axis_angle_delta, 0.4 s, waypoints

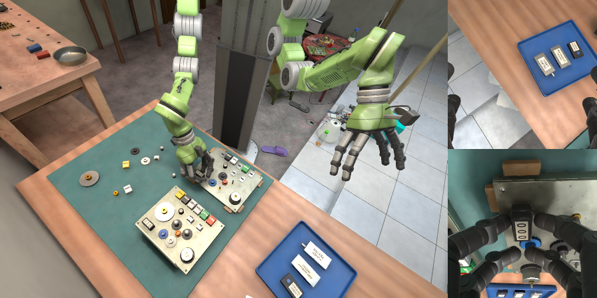R 559 69 888, 13 40 -91, -95 31 0, 21, tips 18 -18 145, 18 19 146, -18 9 143, -18 -9 143. L 509 469 1120, 53 36 -77, 56 -83 0, 126, tips 18 74 147, 18 -74 147, -18 -74 147, -18 74 147. Base. Camera 886 219 1518, -58 -16 -80, -35 93 8

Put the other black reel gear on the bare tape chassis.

right position: 0.1 0.0 0.9; rotation: -0.27 0.70 0.66 0.3; gripper: 2.3; thumb: 0.0 -0.2 0.1; index: 0.0 0.1 0.0; middle: 0.0 1.0 0.3; ring: 0.0 -1.0 0.3
left position: 0.0 0.0 0.0
base: 0.0 0.0 0.0
